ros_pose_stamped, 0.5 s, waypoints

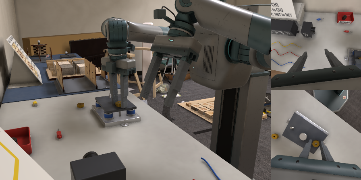R 591 136 69, 0 0 -100, -46 89 0, 37. L 572 399 170, 45 15 -88, 30 -95 0, 80. Base. Camera 842 933 371, -35 -89 -29, -93 37 -1
right_pose: {position: {x: 0.5912, y: 0.1356, z: 0.0694}, orientation: {x: 0.236, y: -0.972, z: 0.000, w: 0.002}}
right_gripper: {position: 0.0372}
left_pose: {position: {x: 0.5722, y: 0.3989, z: 0.1695}, orientation: {x: -0.959, y: -0.149, z: -0.239, w: 0.039}}
left_gripper: {position: 0.0796}
base: {forward: 0.0000, left: 0.0000, turn_left: 0.000}

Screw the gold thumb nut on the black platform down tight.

right_pose: {position: {x: 0.5909, y: 0.1364, z: 0.0696}, orientation: {x: 0.131, y: -0.991, z: 0.002, w: 0.000}}
right_gripper: {position: 0.0202}
left_pose: {position: {x: 0.5722, y: 0.3989, z: 0.1696}, orientation: {x: -0.959, y: -0.149, z: -0.239, w: 0.039}}
